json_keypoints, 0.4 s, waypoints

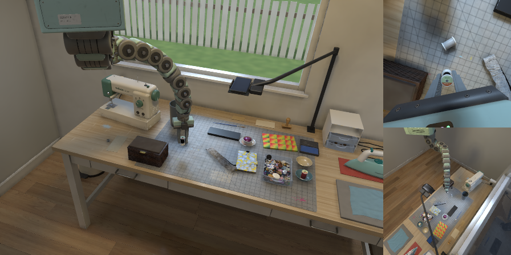R 372 -411 94, 0 0 -100, -6 -100 0, 30. Base. Camera -920 -27 1060, 79 -27 -55, -29 -96 4
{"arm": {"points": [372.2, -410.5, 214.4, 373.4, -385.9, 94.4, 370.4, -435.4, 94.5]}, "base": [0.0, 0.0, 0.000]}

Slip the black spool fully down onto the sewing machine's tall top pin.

{"arm": {"points": [489.9, -389.4, 301.2, 490.9, -367.9, 181.1, 488.2, -411.2, 181.2]}, "base": [0.1, 0.0, 0.000]}
